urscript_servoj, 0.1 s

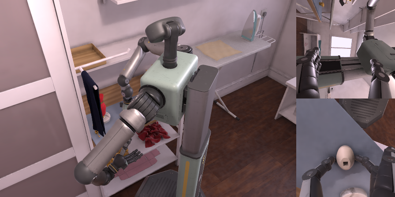R joints 81 30 -120 111 -60 -19 63, 390 -138 768, 0 1 -100, -25 97 1, 51, tips 0 -38 145, 23 98 133, 0 31 147, -23 102 129. L joints 39 57 -113 91 -2 81 -156, 195 140 865, -32 -90 30, 19 25 95, 126, tips 0 76 145, 23 -74 147, 0 -74 147, -23 -74 147. Torso joints 766. Base. Camera -319 948 2004, 35 -69 -63, -90 -44 -2
servoj([1.4156, 0.5297, -2.0890, 1.9389, -1.0393, -0.3277, 1.1004]) # right
rq_move(152) # right
set_thumb([0.000, -0.038, 0.145]) # right
set_index([0.023, 0.098, 0.133]) # right
set_middle([0.000, 0.031, 0.147]) # right
set_ring([-0.023, 0.102, 0.129]) # right
servoj([0.6872, 0.9905, -1.9736, 1.5961, -0.0295, 1.4078, -2.7285]) # left
rq_move(0) # left
set_thumb([0.000, 0.076, 0.145]) # left
set_index([0.023, -0.074, 0.147]) # left
set_middle([0.000, -0.074, 0.147]) # left
set_ring([-0.023, -0.074, 0.147]) # left
set_torso([0.766])
set_base([0.000, 0.000, 0.0000])

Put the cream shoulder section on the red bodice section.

servoj([1.4065, 0.5351, -2.0897, 1.9294, -1.0176, -0.3236, 1.0775]) # right
rq_move(184) # right
set_thumb([0.000, -0.027, 0.145]) # right
set_index([0.023, 0.103, 0.129]) # right
set_middle([0.000, 0.025, 0.147]) # right
set_ring([-0.023, 0.102, 0.130]) # right
servoj([0.6881, 0.9919, -1.9723, 1.5978, -0.0302, 1.4078, -2.7269]) # left
set_base([0.000, 0.000, 0.0002])
